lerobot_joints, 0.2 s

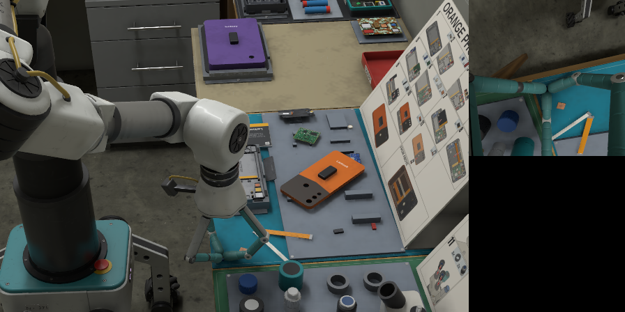R joints 57 81 -97 125 59 -61 5, 362 -393 -23, 0 0 -100, 66 75 0, 4, tips 0 -8 167, 8 4 167, -7 4 167. Torso joints 389. Base. Camera 343 -1325 958, 3 78 -62, 100 -5 0
{"j1.pos": 57.2, "j2.pos": 80.5, "j3.pos": -97.4, "j4.pos": 125.4, "j5.pos": 58.5, "j6.pos": -61.5, "j7.pos": 4.7, "grip.pos": 2, "thumb_x.pos": 0.0, "thumb_y.pos": -7.6, "thumb_z.pos": 166.8, "index_x.pos": 7.5, "index_y.pos": 4.3, "index_z.pos": 167.2, "middle_x.pos": -7.4, "middle_y.pos": 3.9, "middle_z.pos": 167.0, "t1.pos": 389.2, "forward.pos": 0.0, "left.pos": 0.0, "turn_left.pos": 0.0}

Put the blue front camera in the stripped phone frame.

{"j1.pos": 58.0, "j2.pos": 81.3, "j3.pos": -96.7, "j4.pos": 126.8, "j5.pos": 59.4, "j6.pos": -62.8, "j7.pos": 4.6, "grip.pos": 0, "thumb_x.pos": 0.0, "thumb_y.pos": -4.4, "thumb_z.pos": 165.4, "index_x.pos": 3.4, "index_y.pos": 1.9, "index_z.pos": 164.7, "middle_x.pos": -3.3, "middle_y.pos": 1.5, "middle_z.pos": 164.8, "t1.pos": 389.3, "forward.pos": 0.0, "left.pos": 0.0, "turn_left.pos": 0.0}
